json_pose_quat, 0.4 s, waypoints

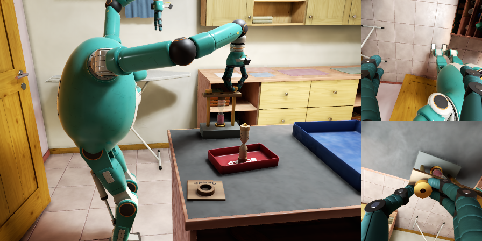R 547 -269 1077, 0 0 -100, -95 -30 0, 20, tips 0 -19 145, 12 18 147, -12 19 147. L 289 331 1297, 0 0 -100, 0 -100 0, 126, tips 0 75 145, 12 -74 147, -12 -74 147. Base. Camera 127 -1403 1355, 15 93 -34, 99 -16 -1
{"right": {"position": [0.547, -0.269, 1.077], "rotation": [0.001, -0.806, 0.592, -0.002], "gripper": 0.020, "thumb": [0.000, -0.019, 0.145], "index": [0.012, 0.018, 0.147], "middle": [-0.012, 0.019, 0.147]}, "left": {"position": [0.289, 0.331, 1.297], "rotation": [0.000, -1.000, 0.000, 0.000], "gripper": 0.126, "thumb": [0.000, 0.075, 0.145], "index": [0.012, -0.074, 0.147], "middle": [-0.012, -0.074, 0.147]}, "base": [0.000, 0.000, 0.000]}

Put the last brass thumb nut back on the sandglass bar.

{"right": {"position": [0.547, -0.269, 1.075], "gripper": 0.006, "thumb": [0.000, -0.007, 0.140], "index": [0.012, 0.009, 0.144], "middle": [-0.012, 0.007, 0.143]}}
